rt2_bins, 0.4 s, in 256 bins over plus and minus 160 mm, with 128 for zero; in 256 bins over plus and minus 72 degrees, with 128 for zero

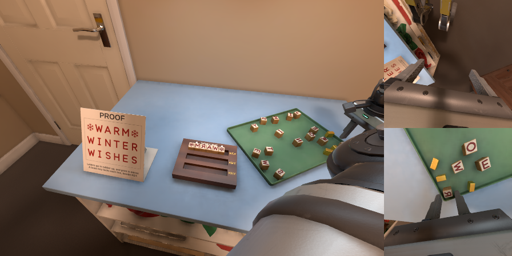R 97 -714 49, 0 0 -100, 90 -44 0, 32. L 283 189 277, 0 0 -100, 0 100 0, 110. Base. Head -37 43. Camera 106 -50 474, 58 -44 -68, -61 -79 0

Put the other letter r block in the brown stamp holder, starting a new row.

0 128 128 116 128 128 128 181 128 128 128 128 128 128 0 128 128 128 128 128
